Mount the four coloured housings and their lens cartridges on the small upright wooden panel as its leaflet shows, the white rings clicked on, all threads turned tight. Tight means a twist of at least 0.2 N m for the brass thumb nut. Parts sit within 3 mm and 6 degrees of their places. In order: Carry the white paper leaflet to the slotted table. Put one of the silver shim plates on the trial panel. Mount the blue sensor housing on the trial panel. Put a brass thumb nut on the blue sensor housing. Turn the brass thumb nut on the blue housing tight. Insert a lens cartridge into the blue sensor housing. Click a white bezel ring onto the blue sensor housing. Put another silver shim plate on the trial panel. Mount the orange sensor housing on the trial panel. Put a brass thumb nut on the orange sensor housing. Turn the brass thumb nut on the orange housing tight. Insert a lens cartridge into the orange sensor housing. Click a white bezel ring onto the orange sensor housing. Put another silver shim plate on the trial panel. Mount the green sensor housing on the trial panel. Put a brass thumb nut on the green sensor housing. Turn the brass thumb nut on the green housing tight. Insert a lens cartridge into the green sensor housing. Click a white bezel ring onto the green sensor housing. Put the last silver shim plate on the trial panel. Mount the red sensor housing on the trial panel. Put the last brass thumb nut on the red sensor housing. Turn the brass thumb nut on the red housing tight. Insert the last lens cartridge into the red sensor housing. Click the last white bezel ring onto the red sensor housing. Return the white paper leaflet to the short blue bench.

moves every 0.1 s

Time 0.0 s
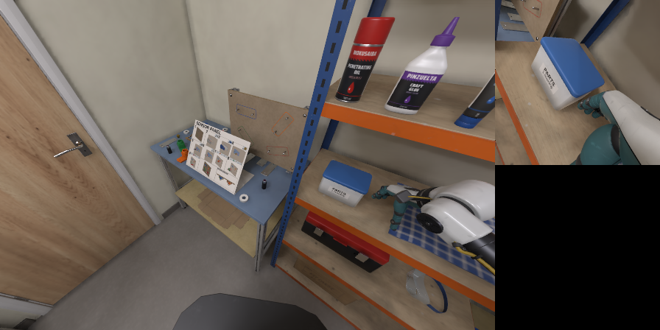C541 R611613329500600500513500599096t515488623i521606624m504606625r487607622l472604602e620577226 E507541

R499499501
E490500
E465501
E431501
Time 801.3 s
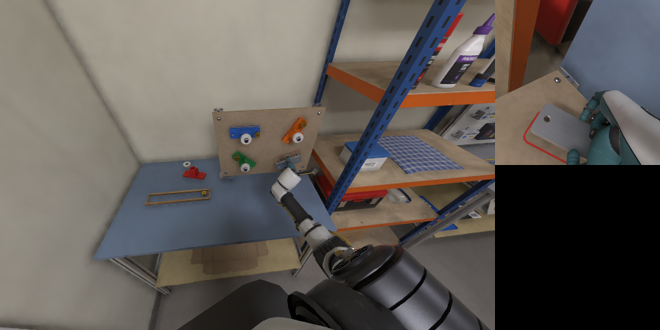C542 R553638417501495600533594504027t515518608i517577609m506545563r490543556l478541551e558619292 E470542

hold
hold
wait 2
R500498498
Rt502515494
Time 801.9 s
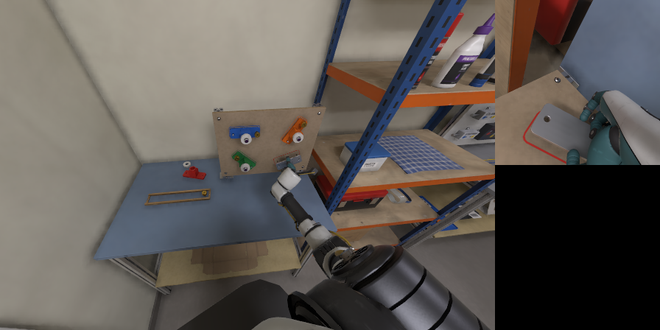C542 R553638417501495600533594504027t515518608i517577609m506545563r490543556l478541551e559619292 E470542

hold
R500497499
hold
hold
R499498500500500499500
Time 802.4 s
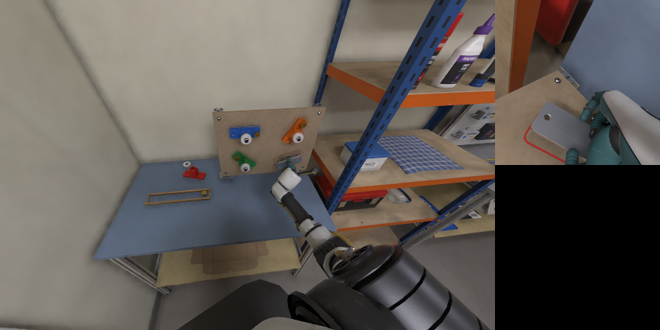C542 R554638417501495600533594504027t517519608i517577609m506545563r490543556l478541551e559619292 E470542

R498497501500501498500
R497497502501502498500
R498497502
R499498502
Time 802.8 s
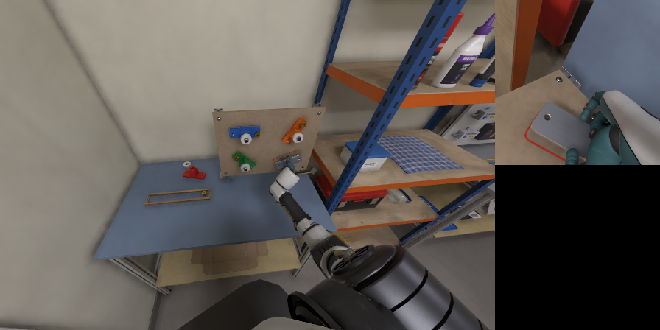C542 R553638418503494600535594504027t517519608i517577609m506545563r490543556l478541551e557619293 E470542

R499498503500500500500
R499498503
R499498502
R499498502
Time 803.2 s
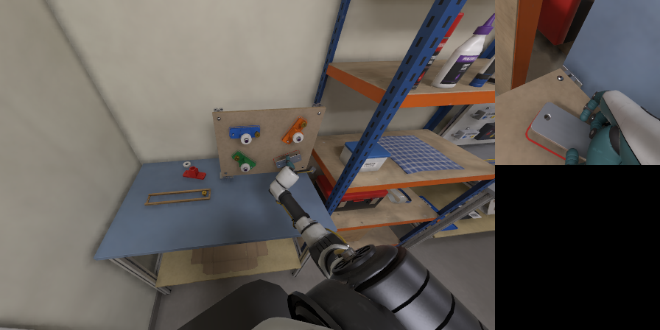C542 R553638419503495600535594504027t517519608i517577609m506545563r490543556l478541551e556619294 E470542

R499498502
R499498502
R499497502
R499497503
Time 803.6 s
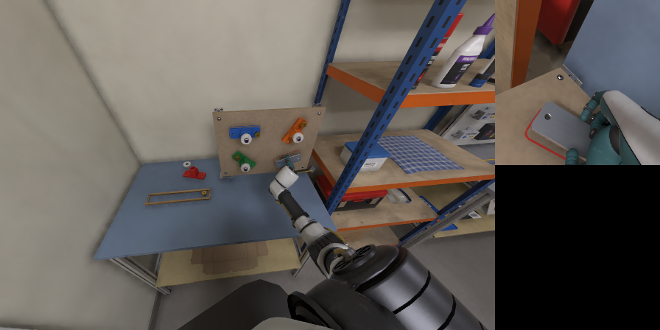C542 R553638420503495600535594504027t517519608i517577609m506545563r490543556l478541551e555619295 E470542

hold
hold
hold
hold
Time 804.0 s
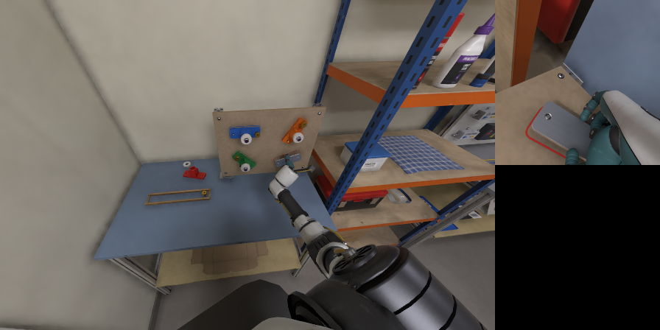C542 R553638421503495600535594504027t517519607i516577609m506545563r490543556l478541551e555619295 E470542

hold
R499498500
R499498502
R499498504
